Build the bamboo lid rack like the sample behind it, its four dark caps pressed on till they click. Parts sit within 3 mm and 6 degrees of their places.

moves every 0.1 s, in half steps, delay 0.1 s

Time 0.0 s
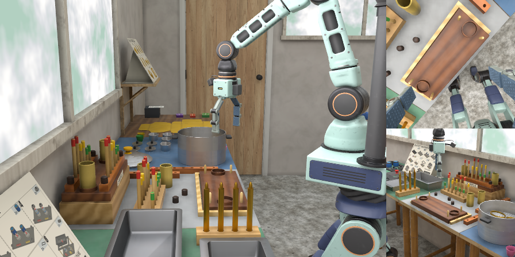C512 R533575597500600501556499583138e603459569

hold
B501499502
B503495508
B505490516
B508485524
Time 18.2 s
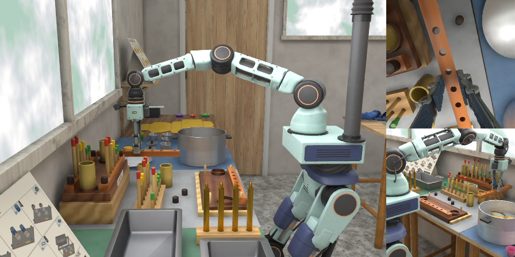C512 R447597637500600500500500600027e534511643

R500392498
R511398496
R520406487500496500500
R530440479500482500500
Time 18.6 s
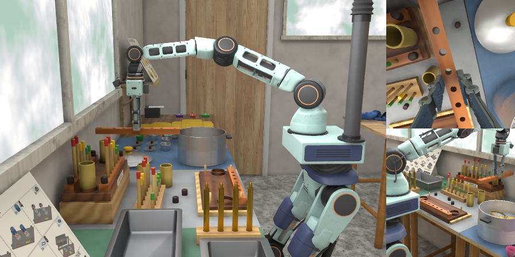C512 R447576636500600500500500600027e536506641

R539478476500470498500
R545506471500464498500
R552516468500464500500e538460527
R557522463500462500500e538464527
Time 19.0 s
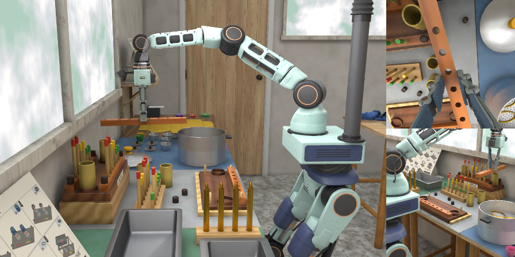C512 R455569631500600501480499598027e542495642

R557524463498462500500
R557526463498464498500
R557526463498464498500
R557524463500462498500
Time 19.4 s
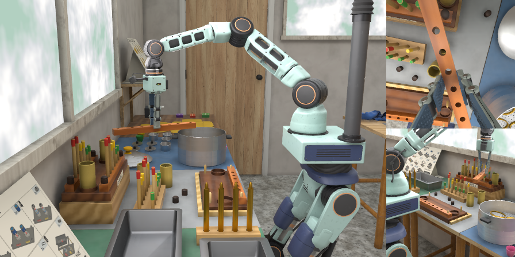C512 R468575623499600501454499589027e551488647

R557524463500462498500
R557524463500464498500
R557524463498464500500e520488512
R559526463498462500500
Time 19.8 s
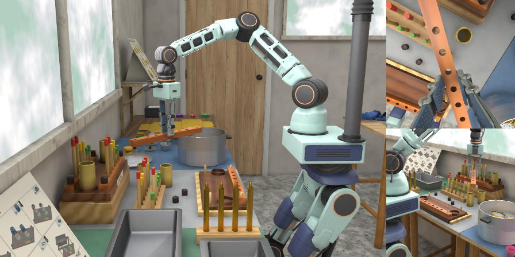C512 R480580614499600501430499572027e556483648

R557524465500462498500
R557524463500464498500
R557526461498464500500
R557524465498464500500
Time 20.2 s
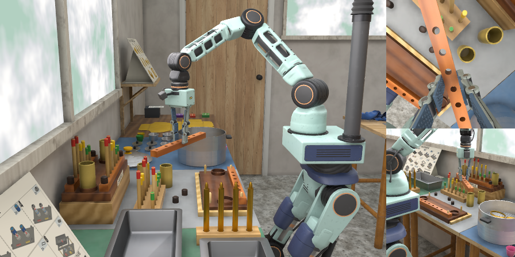C512 R492586606499600501413499549027e560480649

R557524465500464498500e503498505
R557526463500462498500
R553526464500462498500
R550530468500462500500
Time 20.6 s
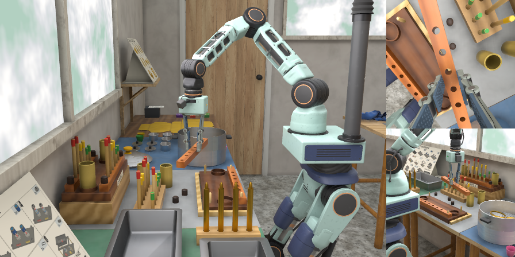C512 R504591598499600501403499523027e562479650

R543538471498466500500
R536560478498478498500
R525574484500490498500e461530491
R514552490500496500500
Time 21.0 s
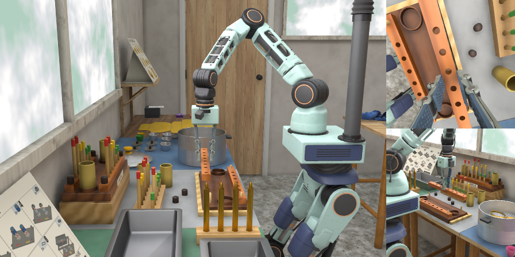C512 R514601592500600500400500499027e558481649

R507518497
hold
hold
hold
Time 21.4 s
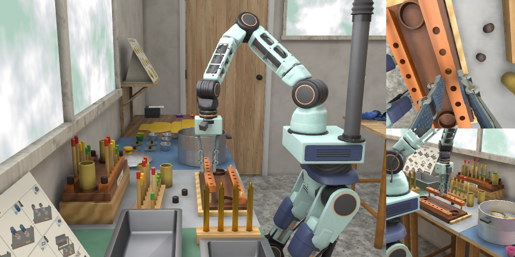C512 R516608590500600500400500497027e555484648

hold
R496502501
R493508503
R496518501
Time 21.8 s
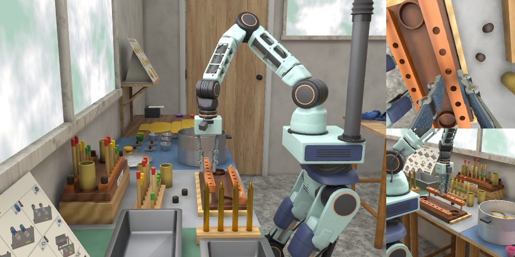C512 R516608590500600500400500497027e555484648

R500526500502502502500
R502530500
R500532500
R498530502
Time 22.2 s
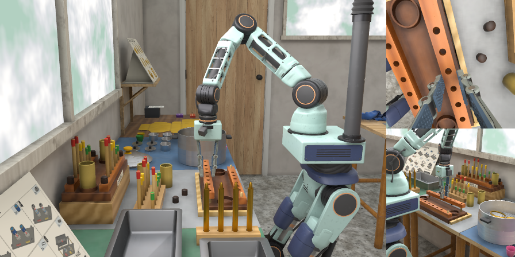C512 R515613590499600501400499498028e552486646

R498526500
R498516500500500500500
hold
hold
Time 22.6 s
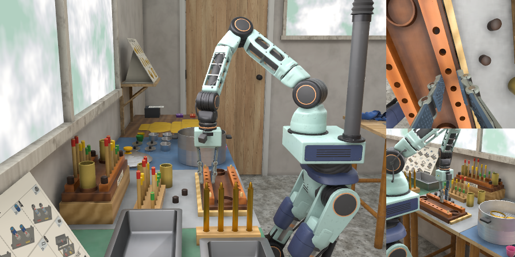C512 R515619590499600501400499498028e549489645

R500502502500500500514
hold
hold
hold
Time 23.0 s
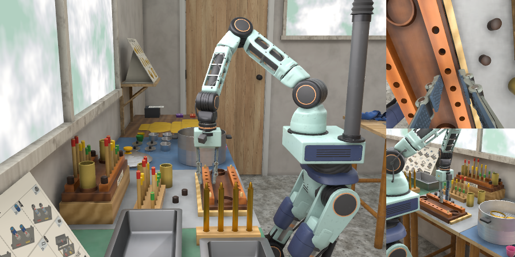C512 R515619591499600501400499498042e549489646

R500498500
hold
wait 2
R495456495e519484507
R482418487500500500497e531472507
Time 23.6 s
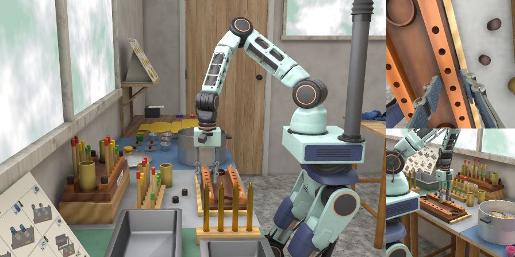C512 R515619591499600501400499498042e549489646

R453436464e498496489
R425482443500498498497
R408504430
R412510432
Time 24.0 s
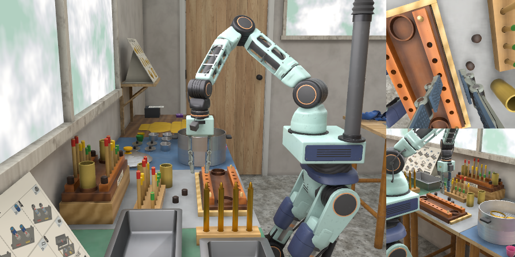C512 R506607584499600501400499497038e548489643

R425532443498500502500
R441556455
R466544476
R489514492500498502500
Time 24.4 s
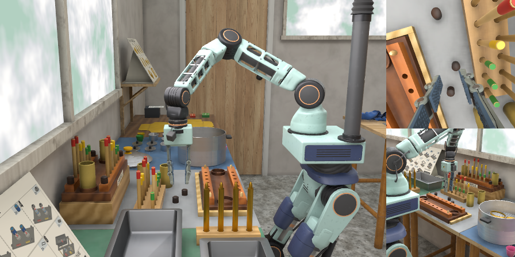C512 R489616571501600500400501497038e534503631

hold
hold
R498520502e493516505
R498538502
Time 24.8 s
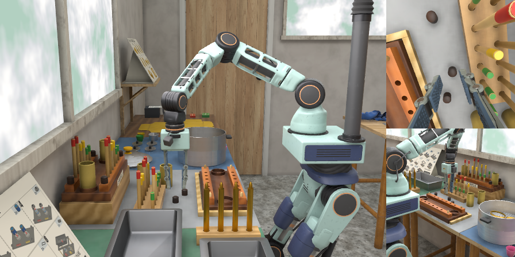C512 R488616570500600500400500496038e534503631

R498548502
R498544502
R498526500
R498508502
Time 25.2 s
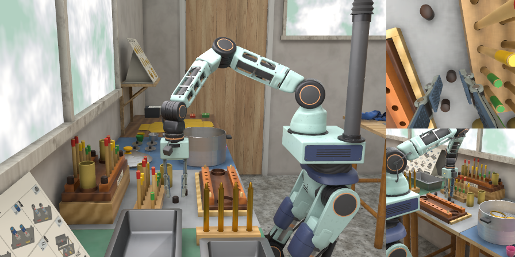C512 R488625571500600500400500496038e531509631

hold
R500500500500500500475
R500500500
hold
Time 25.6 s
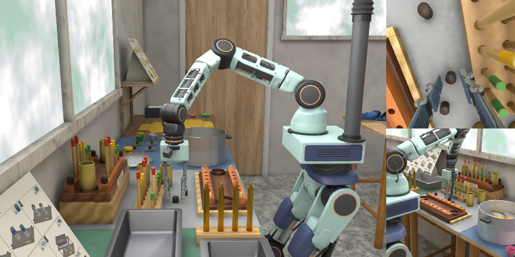C512 R487626571500600500400500496037e531509631

hold
hold
hold
hold
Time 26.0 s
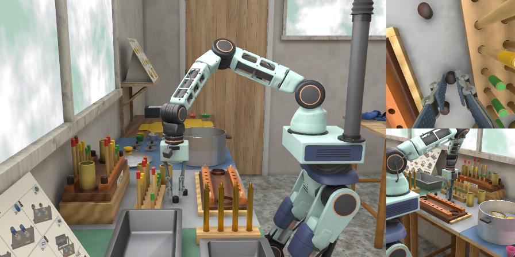C512 R487626571500600500400500496020e531509631

hold
R505462497
R514426492
R544430477500502500500e526450500
R572456457e522456490
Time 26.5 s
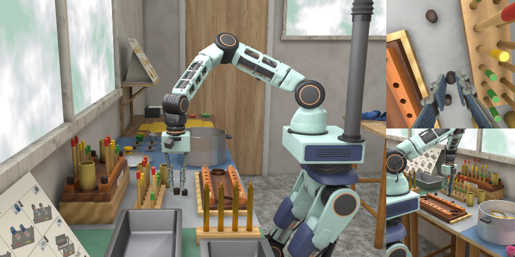C512 R490616570499600500400499497020e534504631

R586472450e520458477
R588474448e521460473
R588474448e519464471
R581476455e519470473
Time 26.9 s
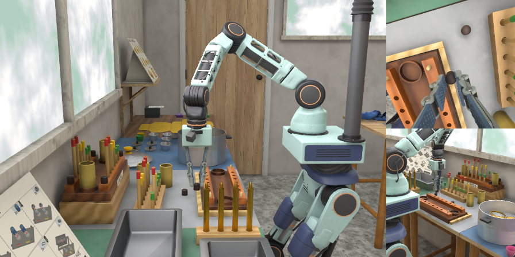C512 R508609559499600500400499497020e539494627

R549486472
R516496491
hold
hold
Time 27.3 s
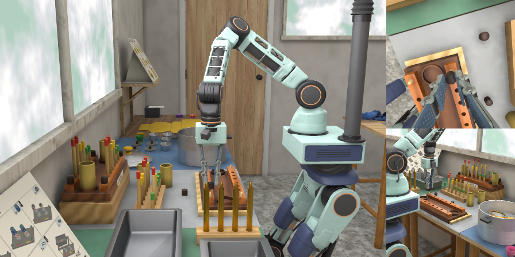C512 R517607553500600500400500497020e542490623

R498510498
R496522497
R496534497
R498536500
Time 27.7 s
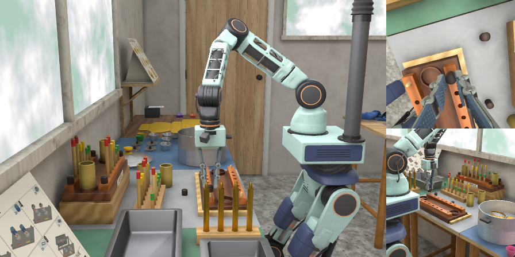C512 R516610553500600500400500497020e540491623

R500532500
R500524500
hold
R498520500
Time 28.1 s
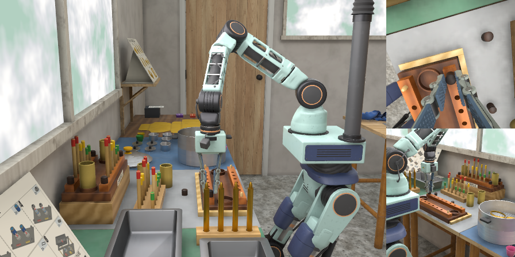C512 R516614553500600500400500497020e539493621

hold
hold
R498508500
R498498500
R498496500
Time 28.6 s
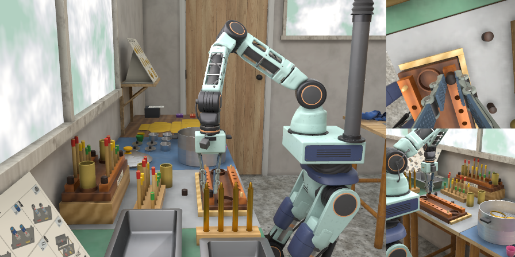C512 R516614553500600500400500497020e539493621

hold
hold
R498496500500500500515
hold
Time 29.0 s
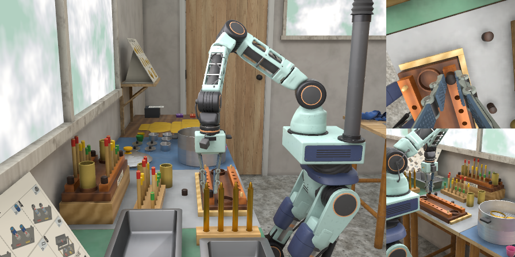C512 R516614553500600500400500497020e539493621

hold
hold
hold
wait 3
R496458497e512484510
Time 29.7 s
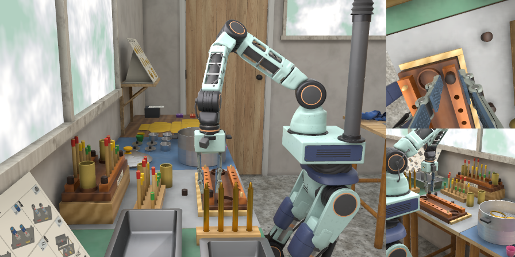C512 R516613553500600500400500497036e539493621

R487424492500502500503e520472512
R460446473500512500500e500496490
R430494456500522500500e474532461
R416522447502528500500e460554447
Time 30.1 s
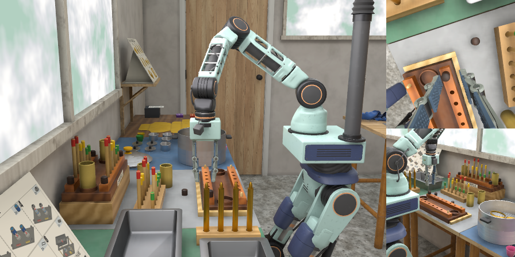C512 R510603549500600500400500503039e541490622

R418530448502526500500e461560443
R432550458500520502500
R448568469500516502500
R472548483
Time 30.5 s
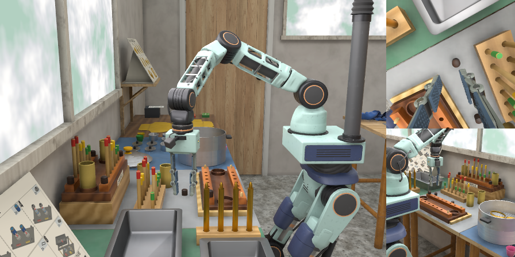C512 R493614539501600501402501522039e531506608

hold
hold
hold
R496522501
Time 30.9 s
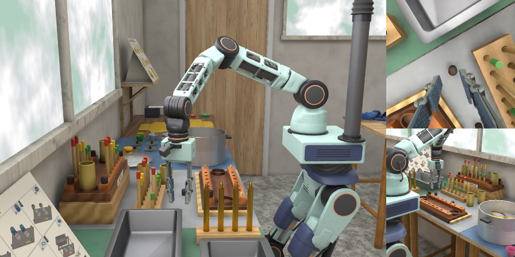C512 R492616538500600501403500523039e530507607

R491542503
R494550501
R496542499
R498524500
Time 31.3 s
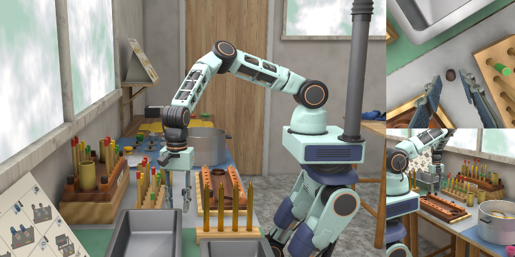C512 R491624538500600501403500522039e529511606

R500508500
hold
R500500500500502500474
hold
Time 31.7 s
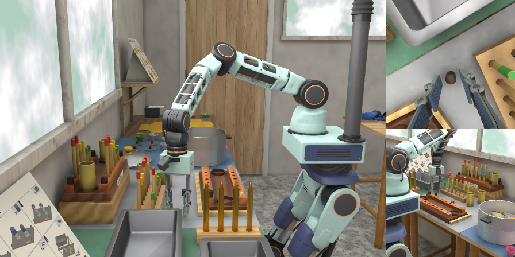C512 R491626538500600501403500523038e528513605

hold
hold
hold
hold
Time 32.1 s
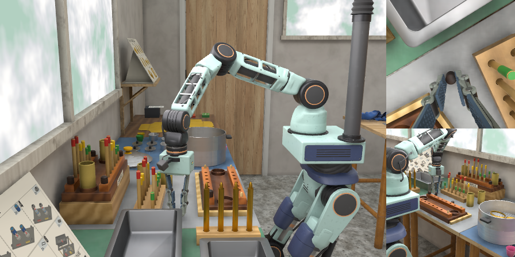C512 R491626538500600501403500523021e528513605

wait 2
R502456500e508478514
R508414503e518452523
R536410512e528434529
R567432522500498500500e535428534
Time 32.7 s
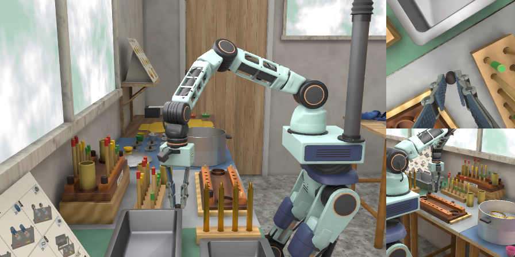C512 R491617539500600500403500523020e530508607

R590456529e540428537
R602472533e543436536
R606480534e544440530
R608480534e548442526
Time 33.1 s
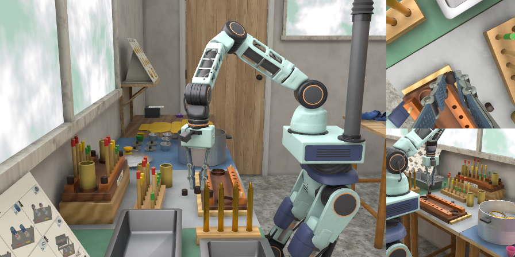C512 R509606544498600500403498522020e539492615

R610480533e551444523
R606486532
R590512530
R573538525
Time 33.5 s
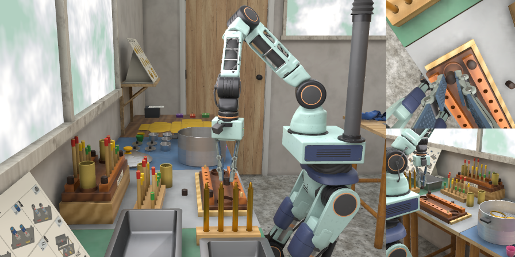C512 R532602551498600500403498522020e551479620

R542532513
R514510502
hold
hold
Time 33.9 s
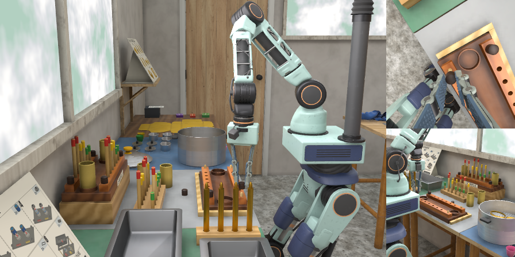C512 R543607555499600500402499522020e553477618

hold
R499510496
R497520491
R497530491
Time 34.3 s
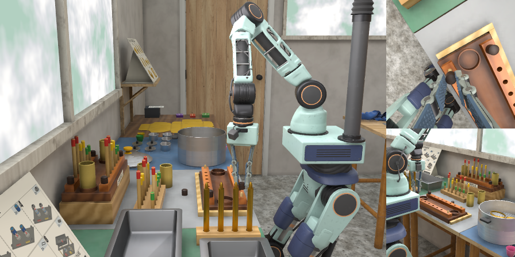C512 R543608554500600500403500522020e552478618

R500534498
R500532500e481518491
R500524500
R498520500
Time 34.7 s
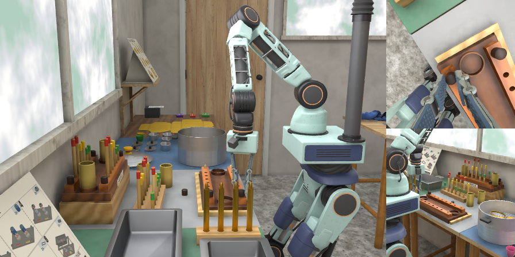C512 R542614553500600500402500522021e548481614

hold
hold
R498508500
R498498500
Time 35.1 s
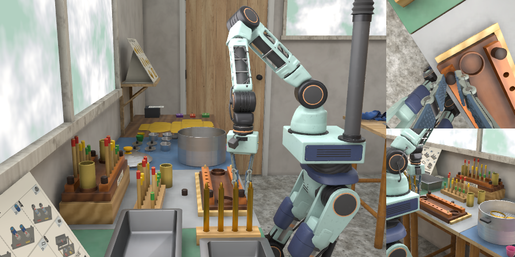C512 R542614553500600500402499522021e548482614

R500496500
hold
hold
R498496500500500500515
